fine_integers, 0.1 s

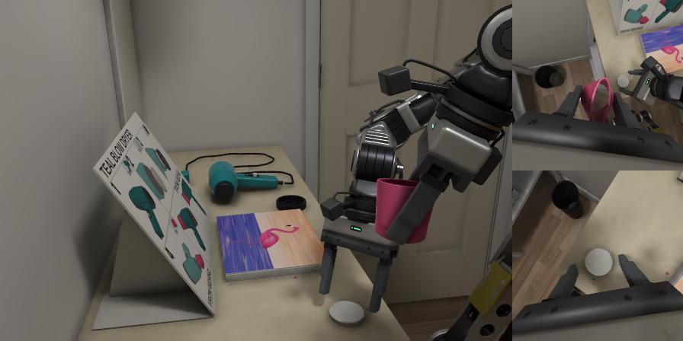R 472 138 838, 23 28 -93, 76 -65 0, 74. L 460 283 1036, 40 -17 -90, -40 -92 0, 55. Base. Camera 644 718 1248, -5 -95 -32, -100 7 -4
47194,13780,83789,-26749,-12309,-4970,7400,45977,28312,103559,29191,-6049,6676,5482,0,0,0

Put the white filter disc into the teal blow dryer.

47386,13977,82164,-26741,-12300,-4993,7400,45975,28306,103564,29186,-6051,6678,4485,-16,-5,-4
